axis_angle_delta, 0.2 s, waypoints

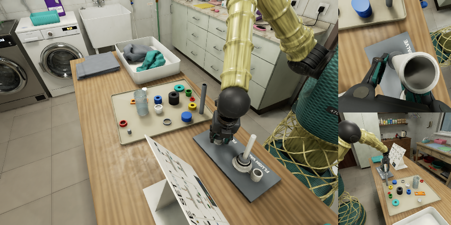R 682 -217 68, -22 -21 -95, -70 72 1, 41. Camera 1102 39 612, -43 -60 -67, -79 61 -3

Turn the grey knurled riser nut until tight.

position: 0.2 -0.8 0.1; rotation: -0.02 -0.01 -1.00 25.8; gripper: 3.1
